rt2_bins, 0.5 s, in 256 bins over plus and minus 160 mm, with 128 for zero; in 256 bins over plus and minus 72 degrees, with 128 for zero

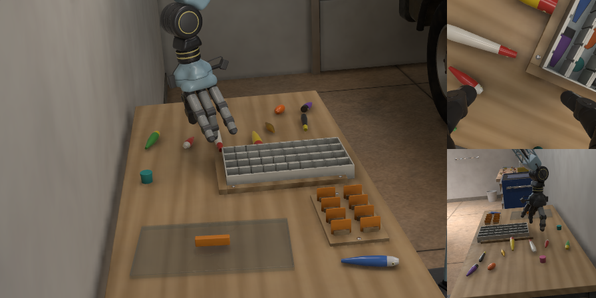R 654 -341 97, -11 2 -99, 3 100 2, 114, tips 0 -73 176, 30 125 157, 0 64 178, -30 124 157. Camera 1320 1208 723, -39 -84 -38, -89 45 -7

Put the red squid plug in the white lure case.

0 130 53 118 128 118 69 104 128 138 128 128 128 128 128 124 128 128 128 128
